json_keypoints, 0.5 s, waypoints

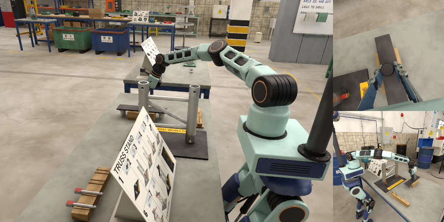R 575 -524 112, 43 -1 -90, -2 -100 0, 34. Base. Camera 322 783 671, 7 -90 -42, -99 -10 4
{"arm": {"points": [523.7, -522.9, 220.5, 575.6, -496.8, 112.0, 574.6, -551.1, 112.1]}, "base": [0.0, 0.0, 0.000]}

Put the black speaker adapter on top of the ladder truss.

{"arm": {"points": [523.7, -522.6, 264.7, 575.4, -513.7, 156.4, 575.0, -533.7, 156.4]}, "base": [0.0, -0.1, 0.000]}
